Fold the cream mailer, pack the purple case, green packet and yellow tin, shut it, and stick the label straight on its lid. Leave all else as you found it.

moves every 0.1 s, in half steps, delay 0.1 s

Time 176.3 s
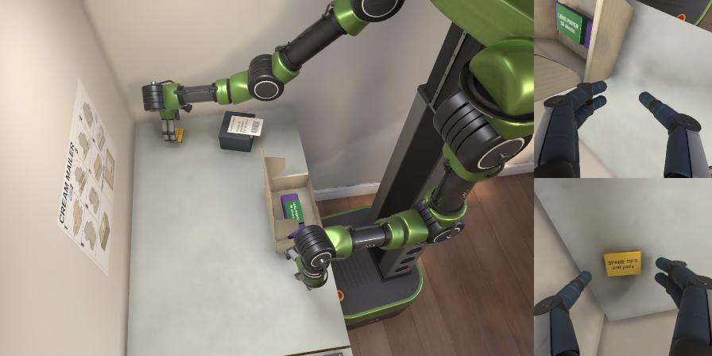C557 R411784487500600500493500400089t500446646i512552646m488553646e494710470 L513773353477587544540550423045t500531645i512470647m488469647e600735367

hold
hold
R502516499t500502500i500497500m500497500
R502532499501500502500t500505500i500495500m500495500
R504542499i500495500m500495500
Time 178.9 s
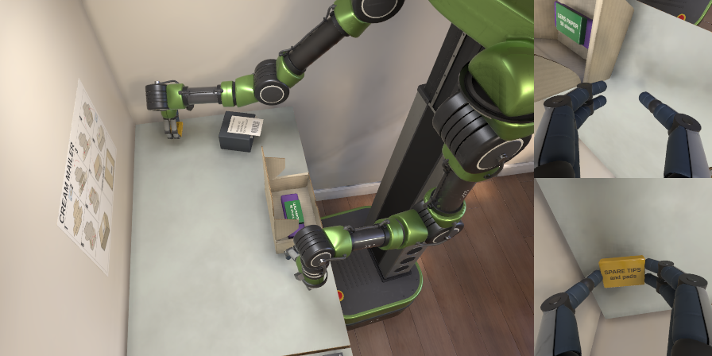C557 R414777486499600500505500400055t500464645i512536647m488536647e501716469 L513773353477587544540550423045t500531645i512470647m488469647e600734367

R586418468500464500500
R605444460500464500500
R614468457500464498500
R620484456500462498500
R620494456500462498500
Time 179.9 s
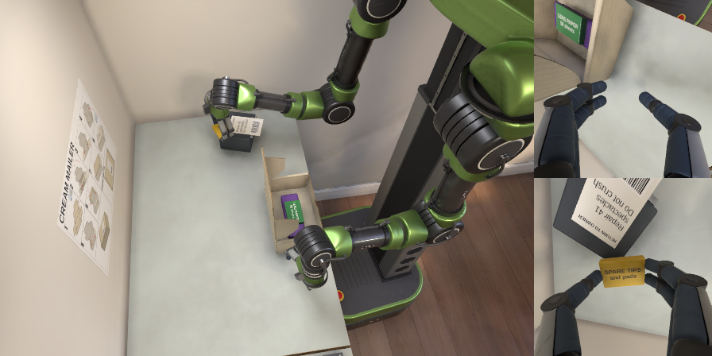C557 R460765468499600500556501417055t500464645i512536647m488536647e552735469 L513773353477587544540550423045t500531645i512470647m488469647e600734367

R618498456499464498500
R620500456500466500500
R620500456500466500500
R620500458500464500500
R618498456498464500500
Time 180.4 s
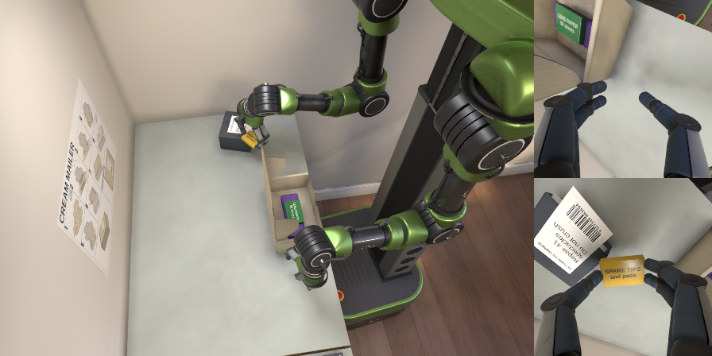C557 R486765458499600501576501434055t500464645i512536647m488536647e577733477 L513773353477587544540550423045t500531645i512470647m488469647e600734367

R618498456498464500500
R618500456499464498500
R619500454499464498500
R616500449499464498500
R612500440498464500500
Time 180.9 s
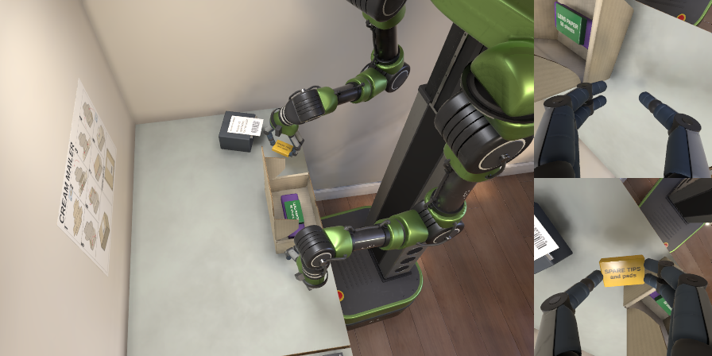C557 R511765448499600500590501457055t500464645i512536647m488536647e589725499 L513773353476587544540550423045t500531645i512470647m488469647e600734367

R597498426498464500500
R579498409499464498500
R550496393500464498500
R518496381500464498500
R486496377500464498500
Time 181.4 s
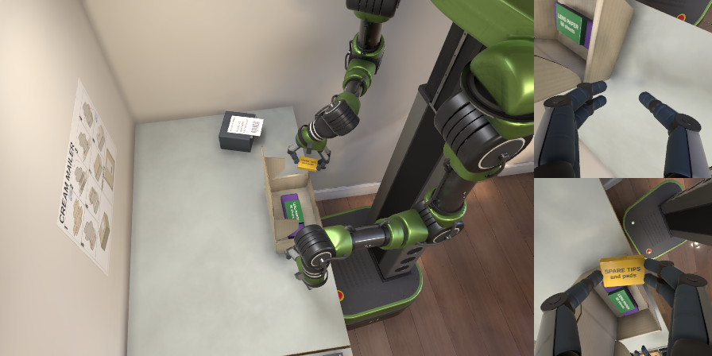C557 R526765432499600500598501480055t500464645i512536647m488536647e574725509 L513773353477587544540550423045t500531645i512470647m488469647e600734367

R462496381499464498500
R451500391498466500500
R450506405498470500500
R458514421498474501500
R466520440498478501500
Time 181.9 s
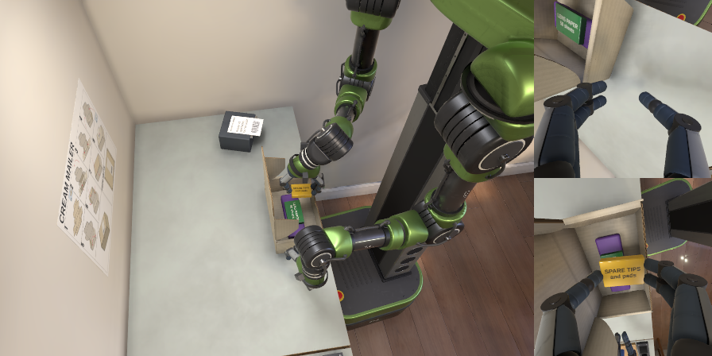C557 R517766407500600500600500507055t500464645i512536647m488536647e565734485 L513773353477587544540550423045t500531645i512470647m488469647e600734367

R479518460500484502500
R488510481
R498504493500496500500
hold
R502500500498500500500
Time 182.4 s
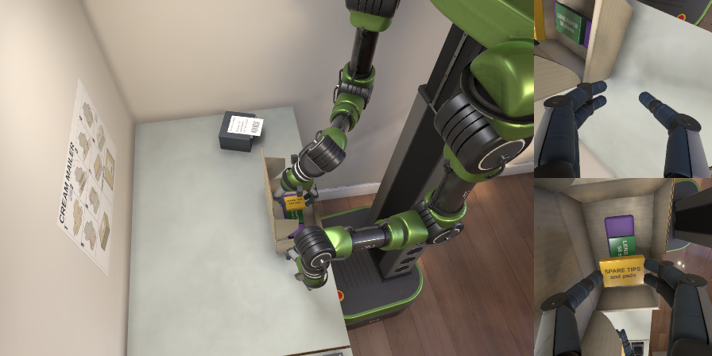C557 R514768401500600500599500515055t500464645i512536647m488536647e563735481 L513773353477587544540550423045t500531645i512470647m488469647e600734367

hold
R501502502
R501518502
R502538500
R502550500
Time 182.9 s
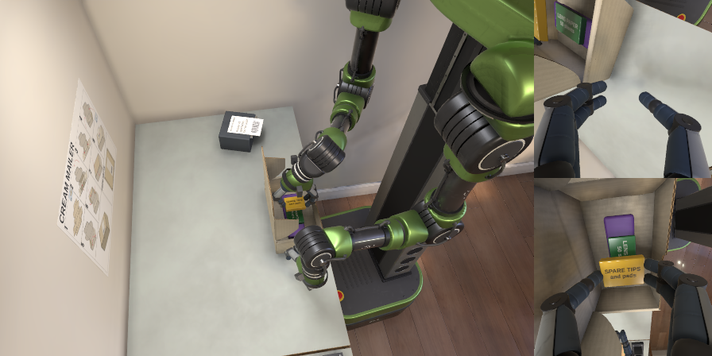C557 R514771401500600499599500514055t500464645i512536647m488536647e564734482 L513773353477587544540550423045t500531645i512470647m488469647e600734367

R502554500
R502548500
R501538502
R502522500
hold
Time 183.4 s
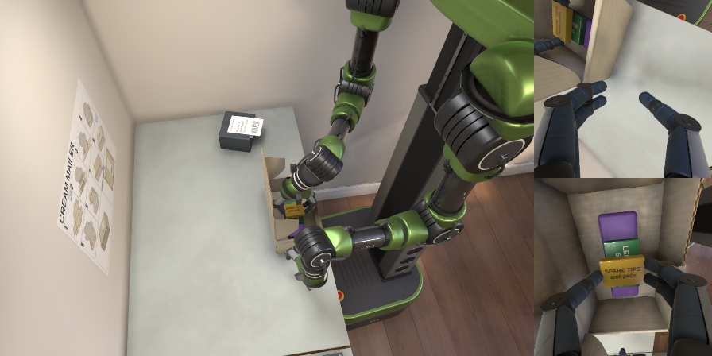C557 R514780401500600499599500514055t500464645i512536647m488536647e564734483 L513773353477587544540550423045t500531645i512470647m488469647e600734367

hold
hold
R502500500
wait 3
Rt500506499i500495499m500495499
Rt500501500i500499500m500499500
Rt500499500i500501500m500501500
Rt500498500i500503500m500503500
Rt500497500i500504500m500504500
Rt500495500i500505500m500505500
hold
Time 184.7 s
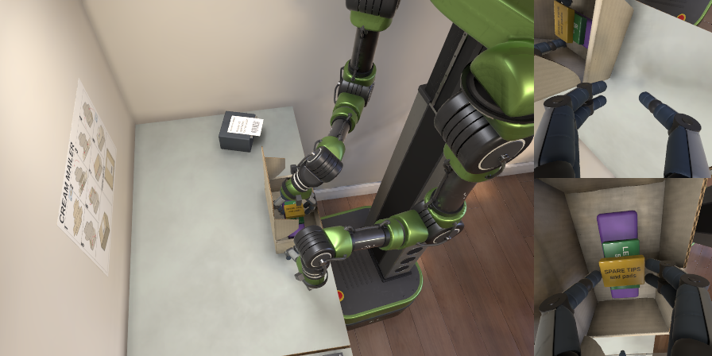C557 R514781401500600499599500514062t500460645i512539646m488539646e564734483 L513773353477587544540550423045t500531645i512470647m488469647e600735367

hold
hold
hold
R500494502
R501482502
R502468500
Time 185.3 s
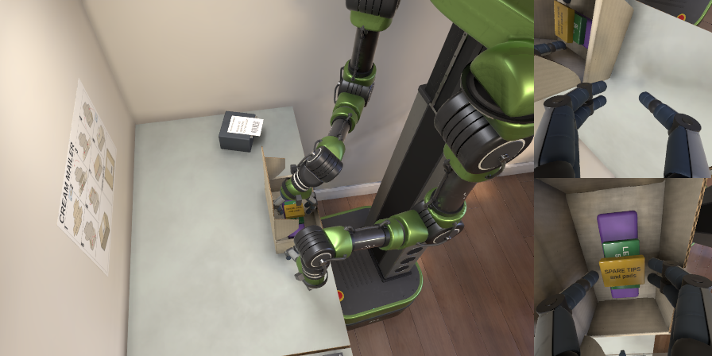C557 R514780401500600499599500514068t500457645i512542646m488542646e564734483 L513773353477587544540550423045t500531645i512470647m488469647e600734367

R502454500
R502452500
R502458500
R502470500
R502482500
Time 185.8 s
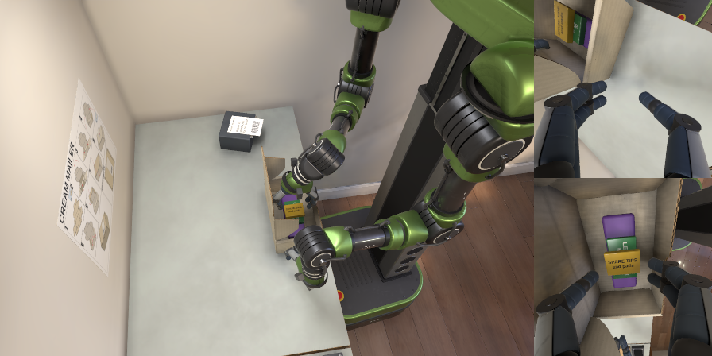C557 R514771401500600499599500514068t500457645i512542646m488542646e564734482 L513773353477587544540550423045t500531645i512470647m488469647e600734367

hold
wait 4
R500500502
hold
hold
hold
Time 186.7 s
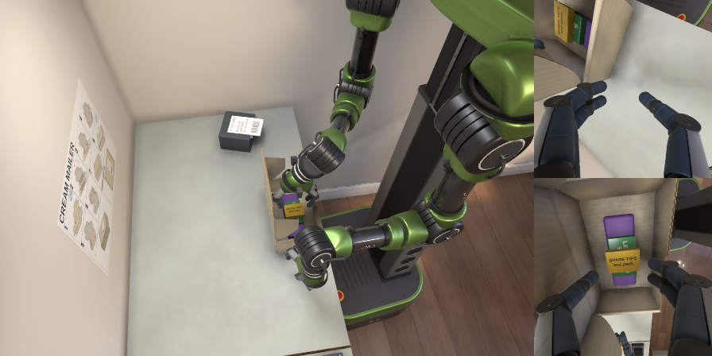C557 R514770401500600499599500514068t500457645i512542646m488542646e564734481 L513773353477587544540550423045t500531645i512470647m488469647e600734367

R517488506500508500500 L506494501496490507500t500503500i500498500m500498500
R534478513500516500500 L507488504492478516500t500509500i500491500m500491500
R550470523500526500500 L511482505491468518500t500509500
R554472532500532500500 L513480505491460518500
R551478534500532500500 L513478505494458517500
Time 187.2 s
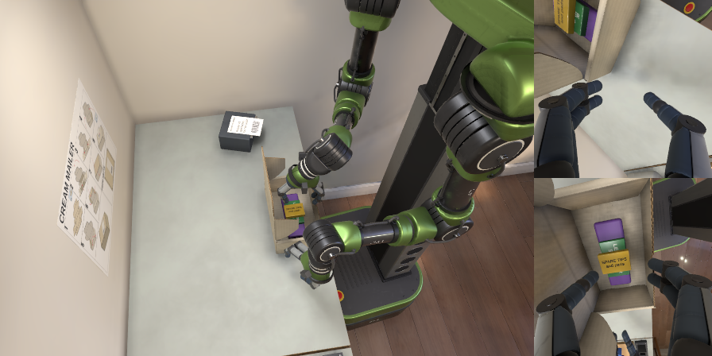C557 R520766404500600499600500502068t500457645i512542646m488542646e563734484 L514771353462586535548550428061t500540645i512462647m488462647e608733369

R542486531500528500500 L511480505495456519500
R526490519500520500500 L511480505497458522500
L511480507496458524500
L511480507498458524500
L511480505499458527500
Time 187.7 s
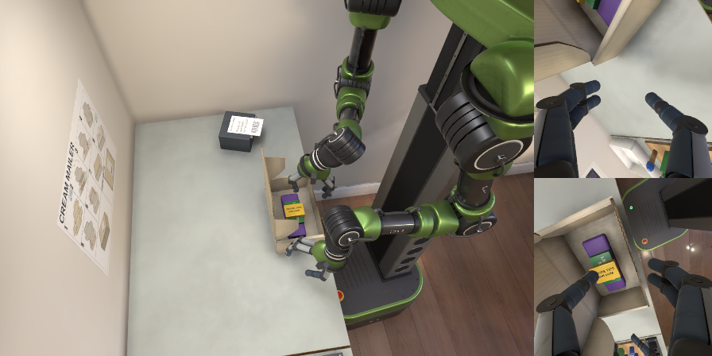C557 R526764408499600499599501488068t500457645i512542646m488542646e563734487 L516767354441579517560557444062t500540645i512461647m488461647e622729369

L511480505501460527500
L511480505503460528500
L509480504506460526500
L509480504506460526500
L509480506508460527500
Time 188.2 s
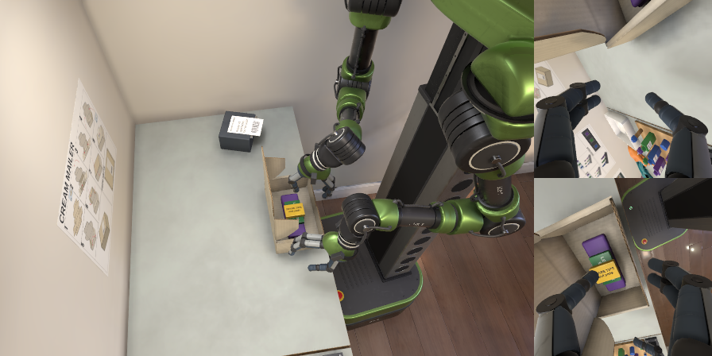C557 R526764408499600499599500488068t500457645i512542646m488542646e563734487 L517762354424565498562570464062t500540645i512461647m488461647e634723365

L509480506510462527500
L509480504512462526500
L509480504514462526500
L507480506516462527500
L507480506518462525500
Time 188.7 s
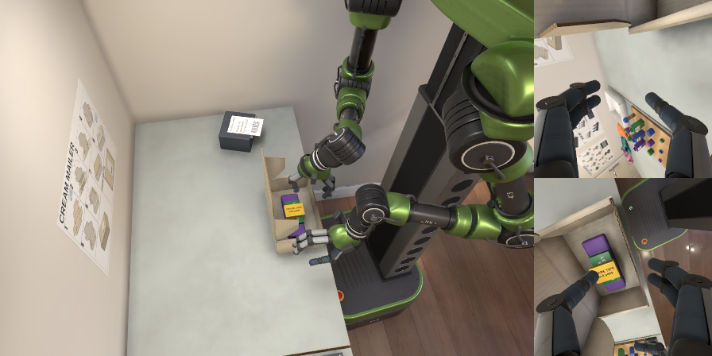C557 R526764408499600499599500488068t500457645i512542646m488542646e563734487 L519758355416551479554583488062t500540645i512461647m488461647e641718354

L507480506520464526500
L507480504521466524500
L507482504519468521500
L505486503518474519500
L505490503512482511500
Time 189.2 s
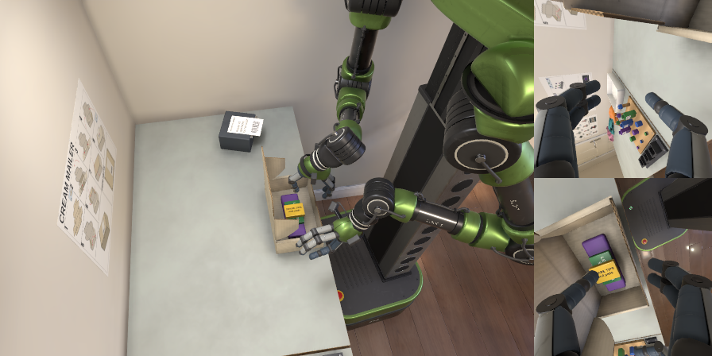C557 R526764408499600499599500488068t500457645i512542646m488542646e563734487 L520754355415541466540591510062t500540645i512461647m488461647e642716346

hold
hold
hold
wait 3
L498500501
hold
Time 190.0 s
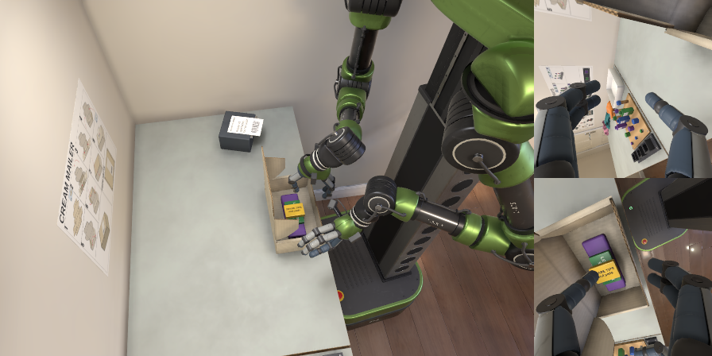C557 R526764408499600499599500488068t500457645i512542646m488542646e563734487 L521753356416539463536592516062t500540645i512461647m488461647e641716342

hold
hold
hold
R500492502e500492500 L500490500e502490500
R500478502e500476500 L500476500e502476500
R500458502e500460500 L500458500e502458500
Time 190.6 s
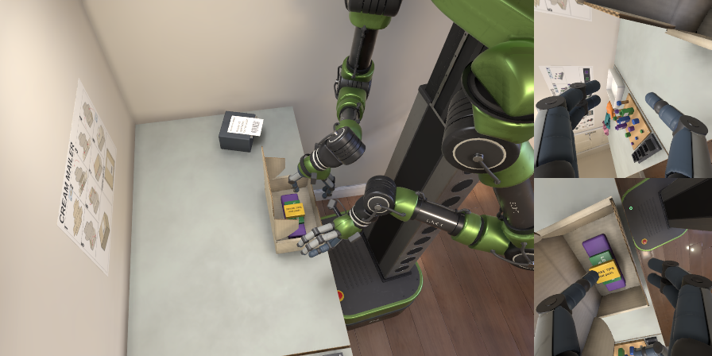C557 R526763408499600499599500488068t500457645i512542646m488542646e563732487 L520751356416539463536592516062t500540645i512461647m488461647e641715343

R502442500e499450498 L501444502e502448499
R502434500e499448496 L501434502e500446498
R502440500e499448496 L500438502e500446498
R500444502e499448498 L500442500e502446500
R500448502e500448498 L500448500e502446500
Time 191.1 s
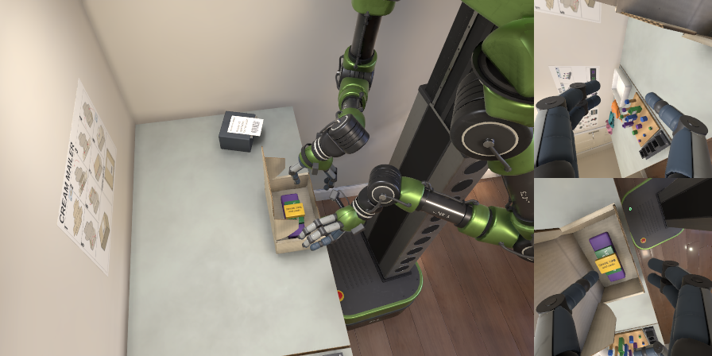C557 R526751408499600499599500488068t500457645i512542646m488542646e563724486 L520740356416539463536592516062t500540645i512461647m488461647e641706343

R500448502e500448498 L500448500e502446500
R500448500e500448500 L500448502e500446500
R500454500e500446500 L500454502e500446498
R500466500e501452504 L500466502e500450498
hold
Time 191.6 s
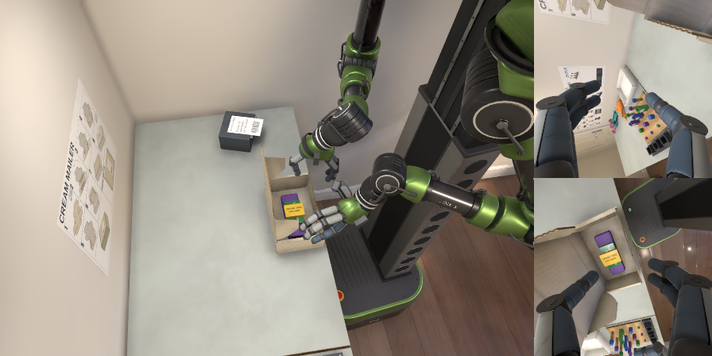C557 R526740408499600499599500488068t500457645i512542646m488542646e563710486 L520729356416539463536592516062t500540645i512461647m488461647e641692343

hold
hold
hold
B499500498
B495497487
L502498500 B488494469
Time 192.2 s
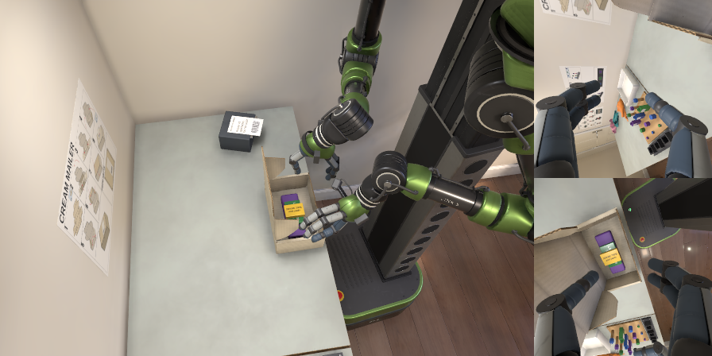C557 R526739408499600499599500488068t500457645i512542646m488542646e563708487 L520728356416539463536592516062t500540645i512461647m488461647e641691343

B481491452
R506496508 L506494508500500502500 B476490442
B475489438
B477489442
B481491452
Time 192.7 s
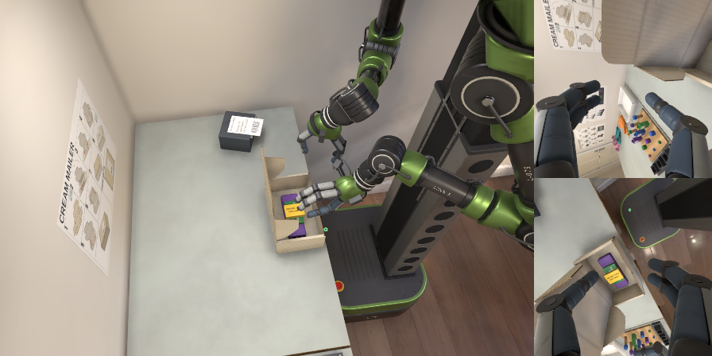C557 R534739430499600499595501469068t500457645i512542646m488542646e588708500 L519727379410539480538592508062t500540645i512461647m488461647e634690342

B488495469
B495498487
hold
hold
hold
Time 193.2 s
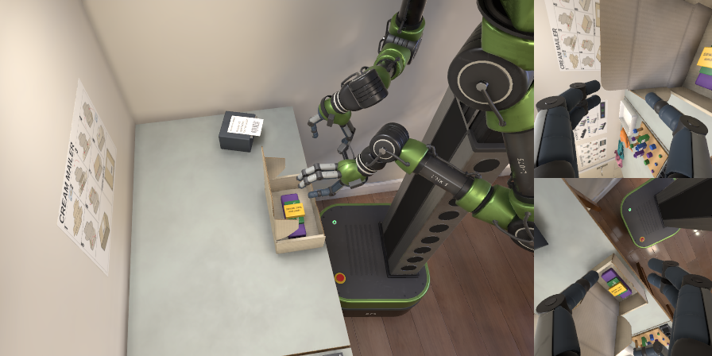C557 R539739437499600499592501462068t500457645i512542646m488542646e595709502 L519728387409539487539592506062t500540645i512461647m488461647e632691342

hold
hold
hold
hold
hold
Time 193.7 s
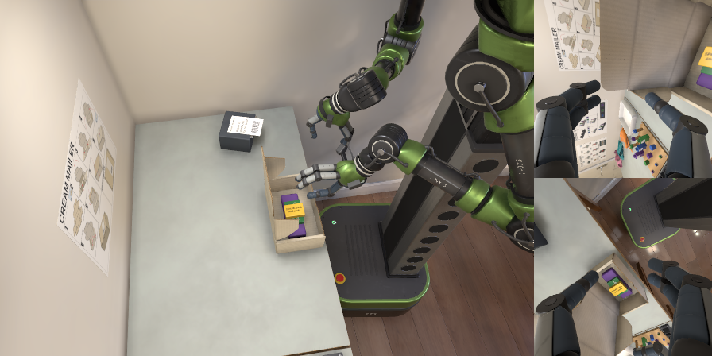C557 R539739437499600499592501462068t500457645i512542646m488542646e595709502 L519728387409539487539592506062t500540645i512461647m488461647e632691342

R496500501500502500500t500499500
R478506513499510496500i500501500m500501500
R455510524496520491500
R433516537495532488500
R417518541493538486500
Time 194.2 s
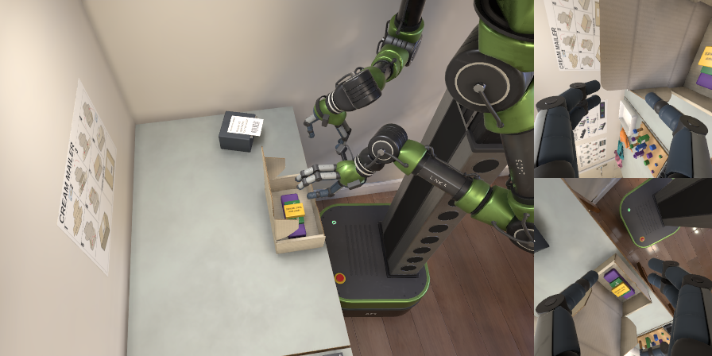C557 R536740438502600499590498457069t500456645i512543646m488543646e596709500 L519728387409539487539592506062t500540645i512461647m488461647e632691342

R410522545494542484500
R409524543492542483500
R410526539490542481500
R414528532488540481500
R416532524487538478500
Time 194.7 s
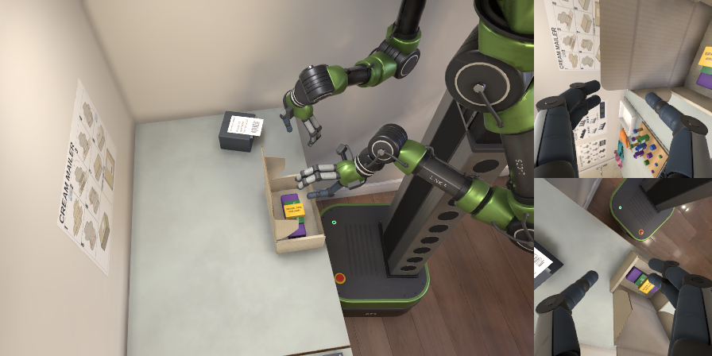C557 R515745447514598489570482431069t500456645i512543646m488543646e587710487 L519728387409539487539592506062t500540645i512461647m488461647e632691342

R417534516483536477500
R421536511481534477500
R424538506479534478500 L499498504
R426540500479532478500 L489496520
R429542494477532478500 L475494541
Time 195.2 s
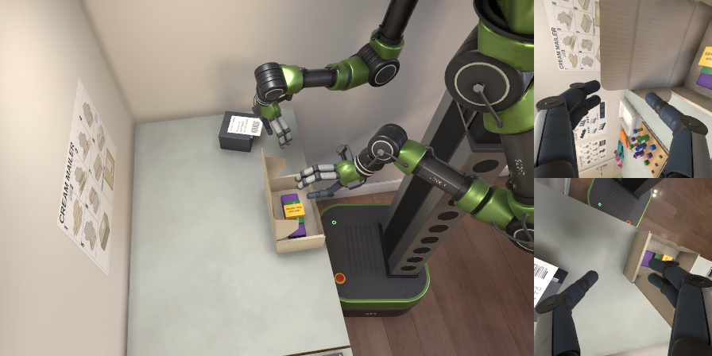C557 R498753449526592471545462419069t500456645i512543646m488543646e569708481 L519728388409539487539592506062t500540645i512461647m488461647e631691342

R434544485475530477500 L460494560
R440546475473530477500 L450492574
R446546460471528476500 L445490579
R456548448470526478500 L445492577
R462548437468526480500 L444496558
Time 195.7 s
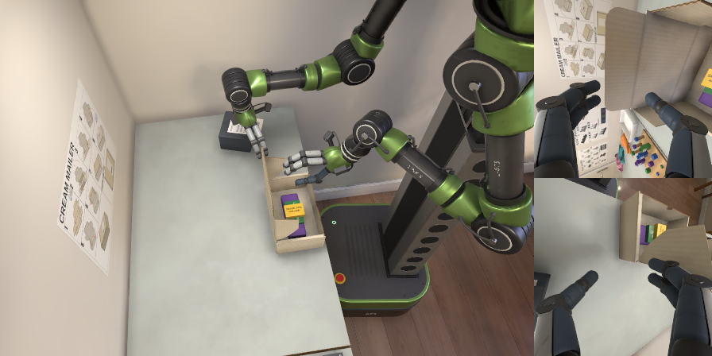C557 R484763443533578447518440422069t500456645i512543646m488543646e551703479 L509726401409539487539592506062t500540645i512461647m488461647e614702350

R470548431468524480500 L444502535
R485542428471522482500 L445508513
R502532428477518486500 L452510502
R514522436482514489500 L468508496
R518514447487510493500
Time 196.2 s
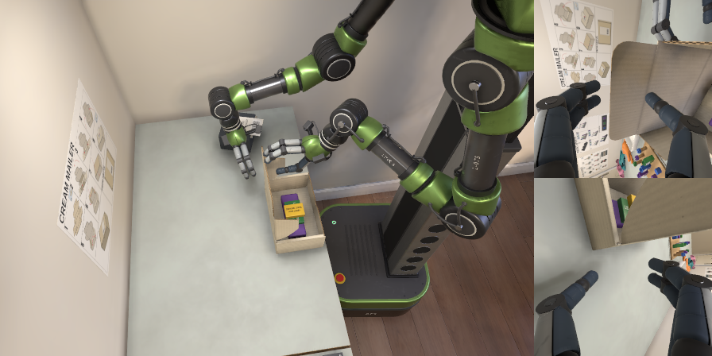C557 R480772428533560427497424435069t500456645i512543646m488543646e541697476 L497728407409539487539592506062t500540645i512461647m488461647e607706360

R515508465493506496500 L498500500
R510504484496504499500
hold
hold
hold
